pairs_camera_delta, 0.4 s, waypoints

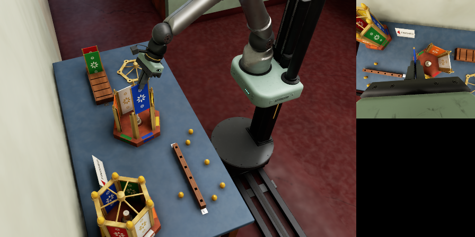R -146 -129 1243, -41 77 49, -56 -63 53, 3. Camera 1202, 0 -64 -76

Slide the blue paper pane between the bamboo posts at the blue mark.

position x=+0 y=+60 z=+71 grip=-3
